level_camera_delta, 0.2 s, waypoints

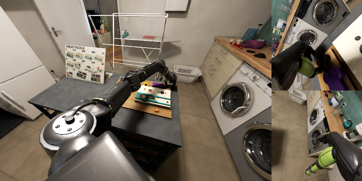R 473 162 -42, 0 100 0, 71 0 71, 96, tips 15 -12 123, 21 106 124, 4 106 125, -13 107 122, -28 104 102. L 286 480 603, 12 96 26, -96 4 28, 18, tips 13 -24 124, 15 -70 125, 7 -44 70, -9 -40 62, -22 -39 57. Base. Head 45 42. Camera 507, 0 67 74, 100 0 0

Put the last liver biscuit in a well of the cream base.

R500500500500500500500 L498503500500500500505t504506501i500501500m500500505r500500503l501500503 B500500500 E500500
